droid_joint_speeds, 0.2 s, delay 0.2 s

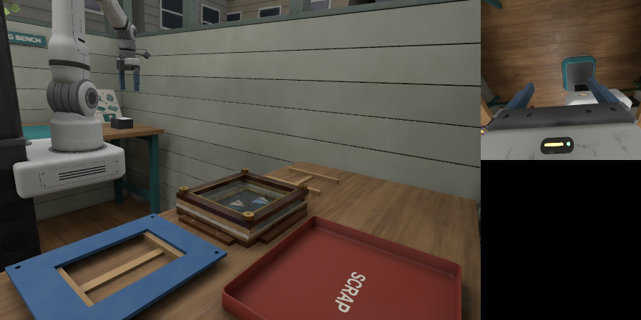R joints -36 0 120 0 61 36, 362 223 320, 0 0 -100, 0 -100 0, 110. Torso joints 521. Base. Camera -274 -961 351, 74 62 -26, 65 -76 5

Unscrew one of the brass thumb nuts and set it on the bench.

[0.01, 0.00, 0.00, 0.00, 0.00, -0.01, 0.00, 0.000, 0.009, -0.004, -0.24]
